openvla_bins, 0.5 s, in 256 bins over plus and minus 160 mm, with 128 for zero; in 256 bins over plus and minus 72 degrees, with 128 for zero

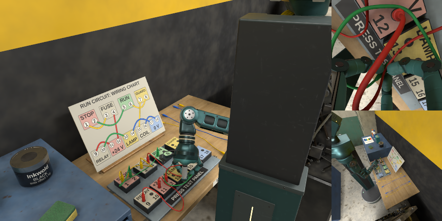R 80 256 993, 4 87 48, 19 -48 85, 9, tips 0 -14 137, 9 5 135, -13 8 137. Base. Camera 757, -4 -87 -48

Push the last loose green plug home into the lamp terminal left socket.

117 119 134 128 128 128 0 128 129 128 127 127 127 130 127 127 128 128 128
